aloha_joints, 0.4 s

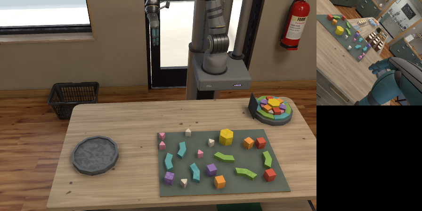R joints -9 -24 -80 93 12 79 -73, 165 -333 313, 0 0 -100, 100 0 0, 81, tips 13 -10 103, 20 89 104, 5 90 105. Torso joints 560. Base. Camera 1422 -350 974, -75 2 -66, 3 100 -1
[-0.164, -0.412, -1.396, 1.625, 0.211, 1.381, -1.279, 1.00, 0.013, -0.010, 0.103, 0.020, 0.089, 0.104, 0.005, 0.090, 0.105, 0.560, 0.000, 0.000, 0.000]

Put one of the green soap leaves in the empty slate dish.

[-0.046, -0.425, -1.193, 1.786, 0.225, 1.274, -1.255, 0.77, 0.013, 0.003, 0.104, 0.020, 0.072, 0.106, 0.005, 0.076, 0.105, 0.560, 0.000, 0.000, 0.000]
